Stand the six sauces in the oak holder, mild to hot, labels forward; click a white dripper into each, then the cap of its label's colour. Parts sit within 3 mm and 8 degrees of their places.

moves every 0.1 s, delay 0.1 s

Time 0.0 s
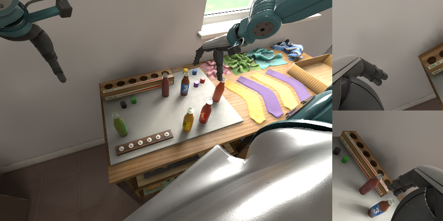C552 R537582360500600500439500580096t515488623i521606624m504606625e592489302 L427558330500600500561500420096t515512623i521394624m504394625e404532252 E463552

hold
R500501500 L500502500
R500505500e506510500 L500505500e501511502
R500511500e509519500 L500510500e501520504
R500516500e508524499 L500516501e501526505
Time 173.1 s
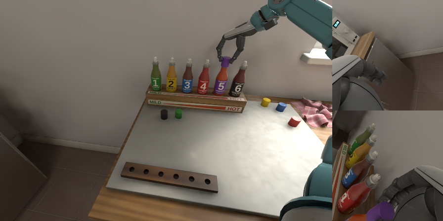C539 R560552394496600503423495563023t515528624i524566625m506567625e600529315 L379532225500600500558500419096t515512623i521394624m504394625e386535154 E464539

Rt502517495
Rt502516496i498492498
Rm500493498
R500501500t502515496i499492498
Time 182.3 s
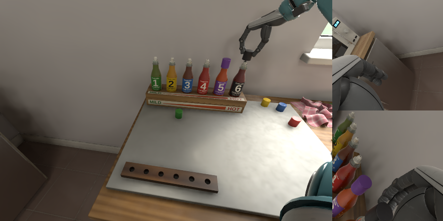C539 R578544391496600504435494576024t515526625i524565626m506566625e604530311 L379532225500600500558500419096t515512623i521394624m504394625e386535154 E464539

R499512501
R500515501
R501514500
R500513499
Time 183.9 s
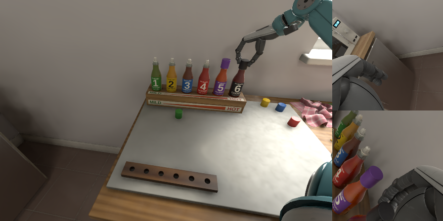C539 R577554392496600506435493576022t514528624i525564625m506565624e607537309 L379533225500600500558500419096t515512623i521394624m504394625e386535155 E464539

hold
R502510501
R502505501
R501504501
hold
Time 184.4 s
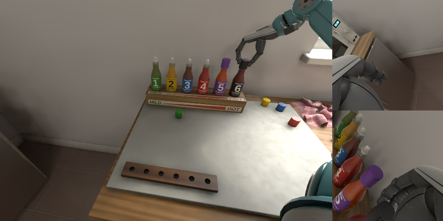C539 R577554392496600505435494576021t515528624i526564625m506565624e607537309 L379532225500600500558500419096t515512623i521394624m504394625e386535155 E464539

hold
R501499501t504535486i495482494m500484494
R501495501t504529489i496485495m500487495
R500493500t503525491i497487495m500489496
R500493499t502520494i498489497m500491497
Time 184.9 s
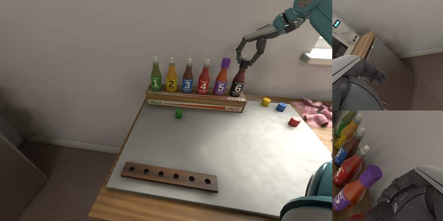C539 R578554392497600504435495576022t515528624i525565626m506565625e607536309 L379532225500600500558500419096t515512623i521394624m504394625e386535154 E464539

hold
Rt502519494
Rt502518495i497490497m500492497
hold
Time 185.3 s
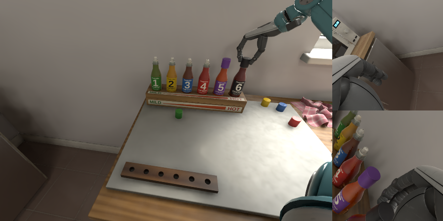C539 R578552391496600504435494576023t515527624i525564626m506566625e607535309 L379532225500600500558500419096t515512623i521394624m504394625e386535154 E464539

Rt502517495i498491497
R499500500t502517496m500493498
R499504500
R500505500t501508498i499496499m500497499
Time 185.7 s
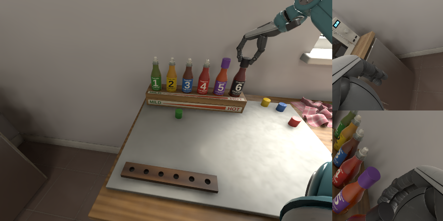C539 R578552392496600504435494576023t515527624i525564626m506565625e607535309 L379532225500600500558500419096t515512623i521394624m504394625e386535154 E464539

Rt500500499i499500500m500500499
Rt500499500i500501500m500501500
Rt500499500i500502500m500502500
Rt500499500i500502500m500502500
Rt500498500i500503500m500503500
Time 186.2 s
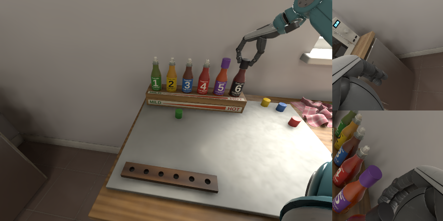C539 R578553392496600504435494576027t515524625i525566626m506567625e607536309 L379532225500600500558500419096t515512623i521394624m504394625e386535154 E464539

Rt500494500i499508500m500507500
Rt500495500m500505501
Rt501497500i499505500
Rm501501500
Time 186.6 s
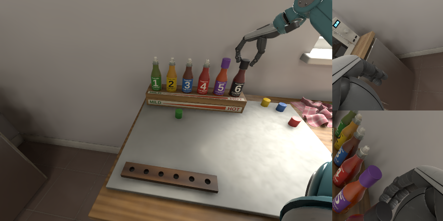C539 R578553392496600504435494576035t514521625i524571626m506572625e607536309 L379532225500600500558500419096t515512623i521394624m504394625e386535154 E464539

R500497500t501498500i500502500m501503500
R500491500t500498500
R501485500500501500500
R502481501500502500500
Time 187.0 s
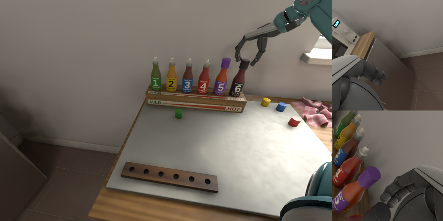C539 R578552392496600504435494576042t515518625i524576626m507575625e606535309 L379532225500600500558500419096t515512623i521394624m504394625e386535154 E464539

R508488503500505500500
R517501506500509500500
R527516507500514500500
R536526508500517500500
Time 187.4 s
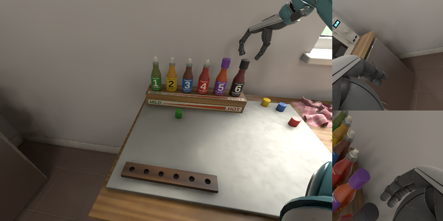C539 R581548393497600504441494580044t515518625i524576626m507576626e606532310 L379532225500600500558500419096t515512623i521394624m504394625e386535154 E464539

R540533506500517500500
R541536505500516500500
R540538503500515499500
R539539501500513499500
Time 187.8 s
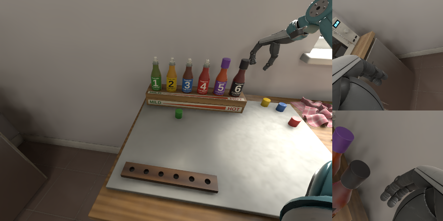C539 R597560396497600505461494592044t515518625i524576626m507576626e609542307 L379532225500600500558500419096t515512623i521394624m504394625e386535154 E464539

R537540498500511500500
R535542496500509500500
R530543495500506499500e505521488
R524542495500504499500
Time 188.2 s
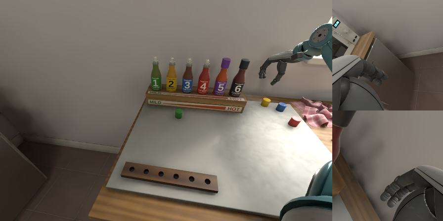C539 R613577395498600505477494597044t515518625i524576626m507576626e612553303 L379532225500600500558500419096t515512623i521394624m504394625e386535154 E464539

R516535496
R508526497500501500500
R502514499500501500500
R500505500
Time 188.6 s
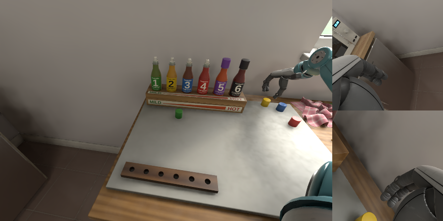C539 R620591393499600505481495598044t515517625i524576626m507576626e613559299 L379532225500600500558500419096t515512623i521394624m504394625e386535154 E464539

R500501500
hold
hold
R499508500
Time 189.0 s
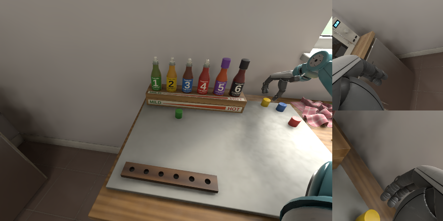C539 R620593393499600505482495598044t515517625i524576626m507576626e613559299 L379532225500600500558500419096t515512623i521394624m504394625e386535154 E464539

R499516500
R500520500
R500519500
R500512500
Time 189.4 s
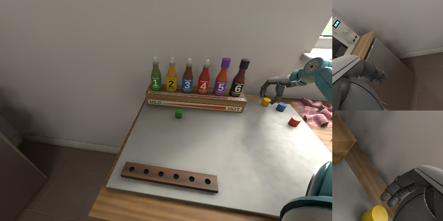C539 R620599393499600505482495598044t515517625i524576626m507576626e613561299 L379532225500600500558500419096t515512623i521394624m504394625e386535154 E464539

R500505500
hold
Rt500504500i500496500m500497500
Rt500506500i500494500m500495500
Ri500493500m500495500
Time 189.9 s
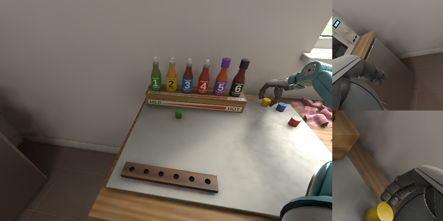C539 R620602393499600505482495598043t515518625i524576626m507576626e612562298 L379532225500600500558500419096t515512623i521394624m504394625e386535154 E464539

Rt500505500i500493500m500494500
Rt500505500i500493500m500494500
Ri500493500m500494500
Rt500500499m500494500
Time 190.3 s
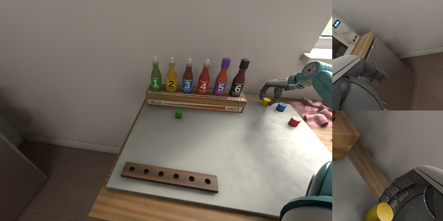C539 R620602393499600505482495598029t515524625i524567626m507569626e612562298 L379532225500600500558500419096t515512623i521394624m504394625e386535154 E464539

Rt500502499i500497499m500499499
Rt501508498i499496498m500498498
Rt501514497i499495498m500497498
Rt501517496i499493498m499495498
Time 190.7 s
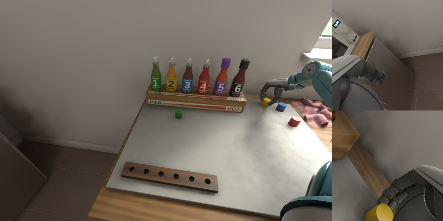C539 R620602393499600505482495598026t515524624i524564626m507566625e612562298 L379532225500600500558500419096t515512623i521394624m504394625e386535154 E464539

Rt501515497
Ri499492498
hold
hold
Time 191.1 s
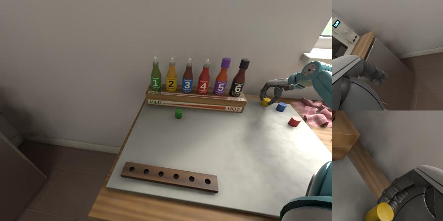C539 R620602393499600505482495598024t515526624i524565626m506566625e612562298 L379532225500600500558500419096t515512623i521394624m504394625e386535154 E464539

R500492500
R500483501
R497469502
R494458503
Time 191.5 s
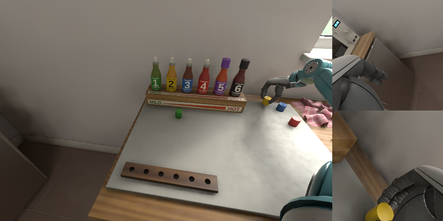C539 R620598394499600505482495598024t515526624i525565626m506566625e613561299 L379532225500600500558500419096t515512623i521394624m504394625e386535154 E464539

R488450507
R482449511
R474452515
R467457517
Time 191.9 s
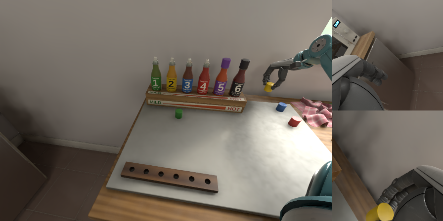C539 R615579396499600505482495598024t515527624i525564626m506566625e612552303 L379532225500600500558500419096t515512623i521394624m504394625e386535154 E464539

R460462518
R456467518
R452472518
R450476517
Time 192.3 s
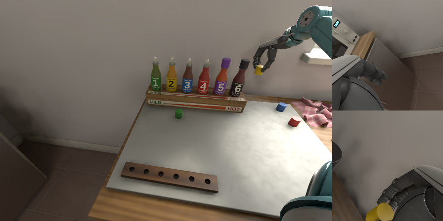C539 R600563404499600505482495598024t515527624i525564626m506566625e607536309 L379532225500600500558500419096t515512623i521394624m504394625e386535154 E464539

R448479515e477475515
R447481513e475479516
R446483512
R446483510
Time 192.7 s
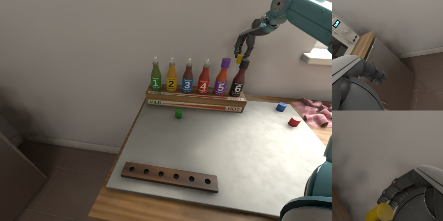C539 R578554410500600505482495598024t515527624i525564626m506566625e597525316 L379532225500600500558500419096t515512623i521394624m504394625e386535154 E464539

R445485507
R444487505
R443488503
R443489500
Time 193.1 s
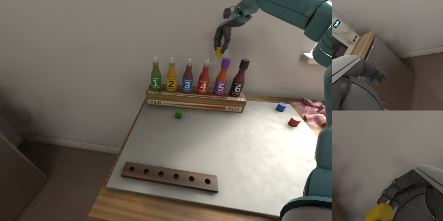C539 R555547413499600505482495598024t515527624i525564626m506566625e584517321 L379532225500600500558500419096t515512623i521394624m504394625e386535154 E464539

R443490497
R444491494
R444492490
R445495486
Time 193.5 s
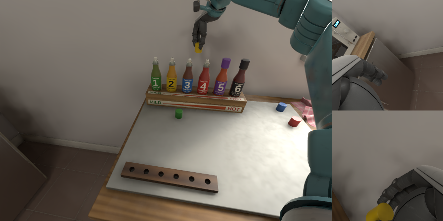C539 R534544412499600505482495598024t515527624i525564626m506566625e571511324 L379532225500600500558500419096t515512623i521394624m504394625e386535154 E464539

R450498480
R457501477
R472504481
R485507488
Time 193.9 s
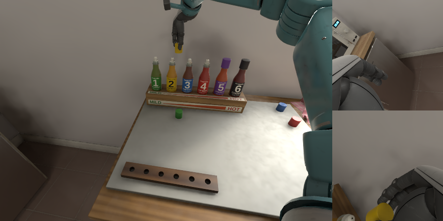C539 R510542404499600505482495598024t515527624i525564626m506566625e562506323 L379532225500600500558500419096t515512623i521394624m504394625e386535154 E464539

R494506494i498492498m501495499
hold
hold
R501500500
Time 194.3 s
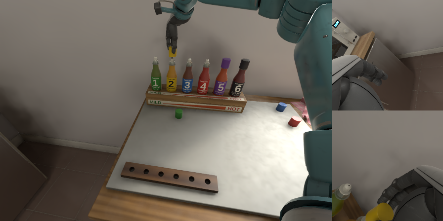C539 R506544401499600505482495598024t515527624i525564626m506566625e562505323 L379532225500600500558500419096t515512623i521394624m504394625e386535154 E464539

hold
R500503500
R499509501
R499514501
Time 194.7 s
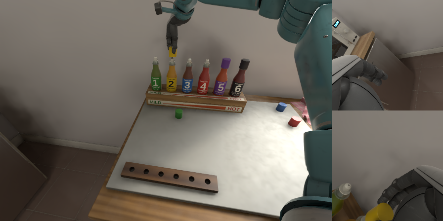C539 R506544401499600505482495598024t515526624i524564626m507566625e562505323 L379532225500600500558500419096t515512623i521394624m504394625e386535154 E464539

R499515500
R499514500
R500513500
R501510500
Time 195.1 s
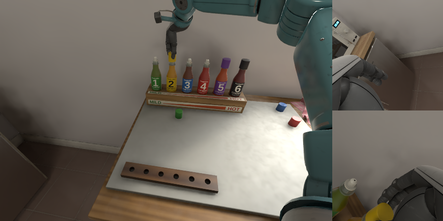C539 R505550401499600505482495598024t515526624i524564626m507566625e563507324 L379532225500600500558500419096t515512623i521394624m504394625e386535154 E464539

R501505500
hold
hold
R500504500t503523493i497486496m500489496
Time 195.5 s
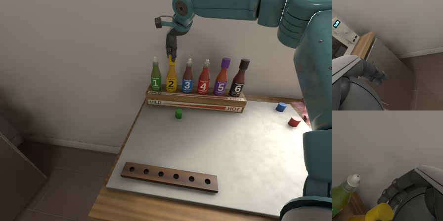C539 R505553401499600505482495598024t515527624i524564626m507566625e564508324 L379532225500600500558500419096t515512623i521394624m504394625e386535154 E464539

R500508500t505536485i496480492m499483492
R500512500t505540482i496477491m499481491
R500515500
R501517501
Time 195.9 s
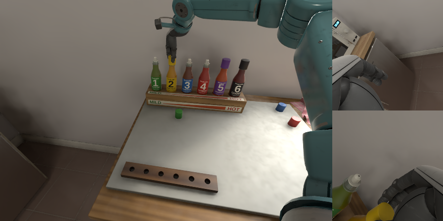C539 R505554401498600506482494598022t515527624i524564626m506566625e564508325 L379532225500600500558500419096t515512623i521394624m504394625e386535155 E464539

R501518501t505539482i497479492m499481492
R501518501
R501517501
R501511501
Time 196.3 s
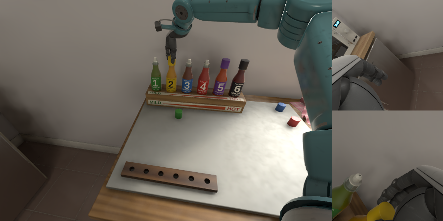C539 R505554402498600507482493598021t514528624i525563626m506566625e564509325 L378533225500600500558500419096t515512623i521394624m504394625e386535155 E464539

R501506501
R501505501
hold
hold
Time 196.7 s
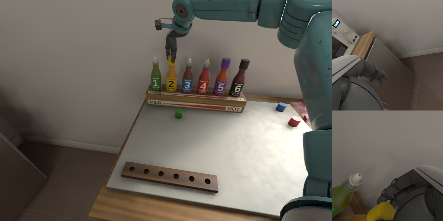C539 R505554401499600506482494598021t514528624i526563626m505566625e564508324 L379532225500600500558500419096t515512623i521394624m504394625e386535155 E464539

R500500501t504533486i496482493m500484493
R500496501t504527490i496486495m500487495
R500494500t503523492i496487496m500489496
R500493499t503521493i497489496m500490496
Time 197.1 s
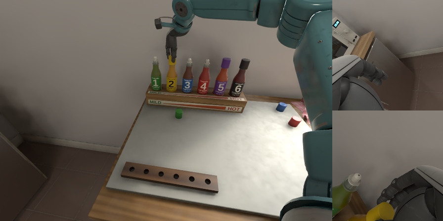C539 R506553401499600505482495598022t514528624i526563626m505566625e564508324 L379532225500600500558500419096t515512623i521394624m504394625e386535154 E464539

Rt502519495i498489497m501491497
Rt502517495i498490497m501492497
Rt501517495i498491497
Rt501516495m500493497
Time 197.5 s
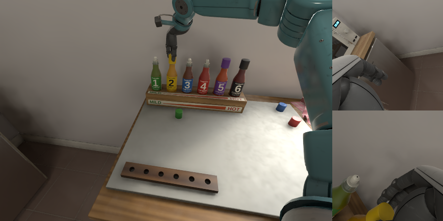C539 R506552401499600505482495598023t515527624i525564626m506566625e564507324 L379532225500600500558500419096t515512623i521394624m504394625e386535154 E464539

R500499500t501516496i498492498m500493498
R500501500t501515496
R500504500
R500505500t501508499i499496499m500496499
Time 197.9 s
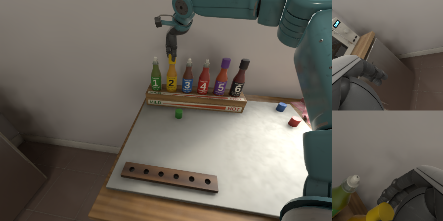C539 R505553401499600505482495598024t514527624i525564626m506566625e564507324 L379532225500600500558500419096t515512623i521394624m504394625e386535154 E464539

Rt501500500i500500499m500500499
Rt500499500i500501500m500501500
Rt500499500i500502500m500502500
Rt500498500i500502500m500502500
Rt500498500i500503500m500503500
Rt500494500i500508500m500507500
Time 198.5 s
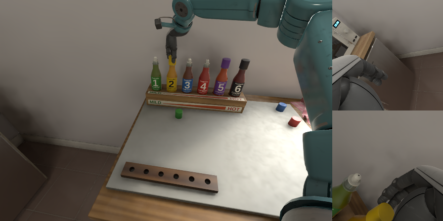C539 R505553401499600505482495598028t514524625i525566626m506568625e564508324 L379532225500600500558500419096t515512623i521394624m504394625e386535154 E464539

Rt500496500i499507500m500505500
Rt501497500m500503500
hold
hold
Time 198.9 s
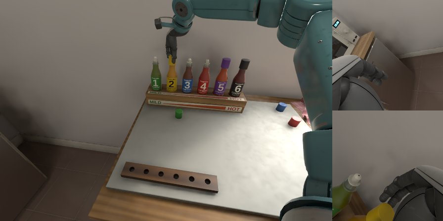C539 R505553401499600505482495598039t514520625i525573626m506574625e564508324 L379532225500600500558500419096t515512623i521394624m504394625e386535154 E464539

hold
R500497500t500498500i500503500m500502500
R500491500
R500484498500499500500m500502500
R501478496500497500500
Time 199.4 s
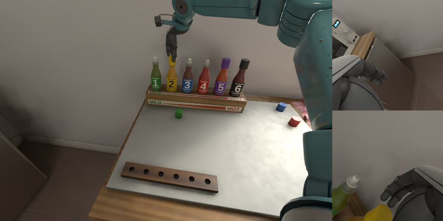C539 R505551401499600505482495598043t515518625i524576626m506576625e563507324 L379532225500600500558500419096t515512623i521394624m504394625e386535154 E464539

R504480489500495500500
R507490476500493500500
R510503465500490500500
R512515458500487500500e546512490
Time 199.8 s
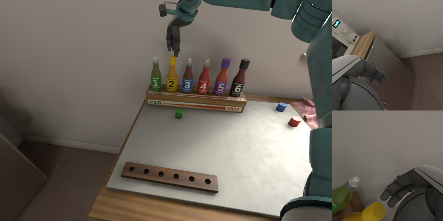C539 R507545394499600505473494596044t515518625i524577626m506576625e568505321 L379532225500600500558500419096t515512623i521394624m504394625e386535154 E464539

R512527458499486500500e545521492
R511536463499486500500
R508544471499486500500
R506548479499487500500
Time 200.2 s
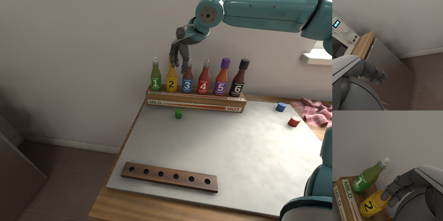C539 R512555379498600505457494590044t515518625i524577626m506576625e586512318 L378532225500600500558500419096t515512623i521394624m504394625e386535154 E464539

R504552486499488500500
R502553491500489500500
R502551494500491500500
R501546497499493500500
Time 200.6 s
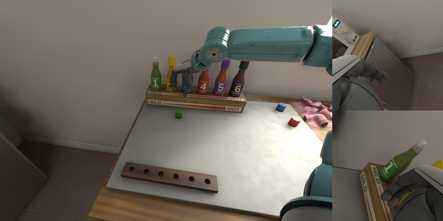C539 R513576373497600505442494581044t515518625i524577626m506576625e594523317 L379532225500600500558500419096t515512623i521394624m504394625e386535154 E464539

R501537498499494500500
R500526500500496500500
R500516500
hold
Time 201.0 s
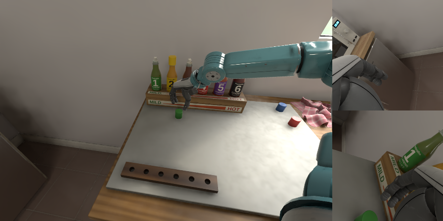C539 R514592372497600504435495576044t515518625i524577626m506576625e594527319 L379532225500600500558500419096t515512623i521394624m504394625e386535154 E464539

R500501500
hold
hold
R500508500
R499516500
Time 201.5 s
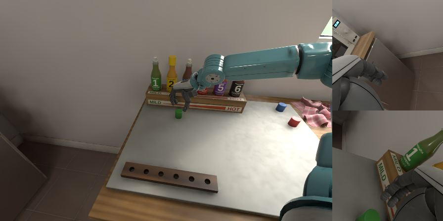C539 R514593372497600504435495576044t515518625i524577626m506576625e594528319 L379532225500600500558500419096t515512623i521394624m504394625e386535154 E464539

R500521500e497508504
R500519501
R501512501
R500504500
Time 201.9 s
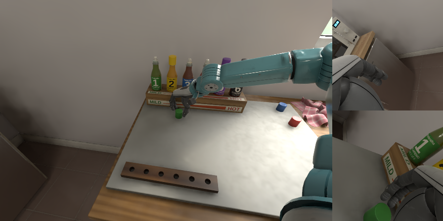C539 R514600372497600504435495576044t515518625i524577626m506576625e593530320 L379532225500600500558500419096t515512623i521394624m504394625e386535154 E464539

hold
Rt500504500i500496500m500497500
Rt500506500i500494500m500495500
Ri500494500m500495500
